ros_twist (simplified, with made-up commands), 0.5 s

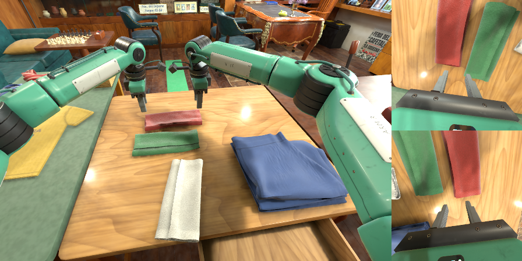R 754 -109 908, 6 -1 -100, 100 3 6, 43. L 750 107 915, 8 -1 -100, -100 -3 -8, 43. Base. Head -8 42. Camera 140 -12 1314, 73 -10 -67, -14 -99 0

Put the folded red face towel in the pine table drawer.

right_twist: {linear: {x: 0.013, y: 0.006, z: -0.066}, angular: {x: 0.01, y: -0.11, z: -0.02}}
right_gripper: {position: 0.040}
left_twist: {linear: {x: 0.005, y: -0.010, z: -0.072}, angular: {x: 0.00, y: -0.09, z: 0.07}}
left_gripper: {position: 0.040}
cmd_vel: {linear: {x: 0.000, y: 0.000}, angular: {z: 0.000}}
head: {pan: 0.00, tilt: 0.00}
